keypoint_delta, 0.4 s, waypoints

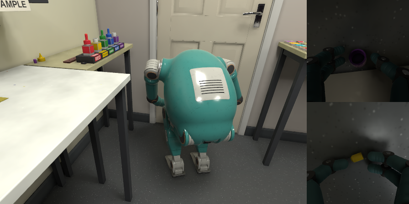R 423 1051 1328, 0 100 -1, 76 0 -66, 31, tips 0 -25 129, 12 24 130, -12 24 130. L 189 1026 1474, 3 100 8, -91 -1 41, 48, tips 0 33 146, 12 -32 146, -12 -32 146. Base. Camera 1056, 0 46 89, 100 -1 0

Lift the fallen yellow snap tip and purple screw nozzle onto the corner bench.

R500506500501499500501499500t500500500i500500500m500500500 L500507500503500499495500503t500500500i500500500m500500500 B500500500
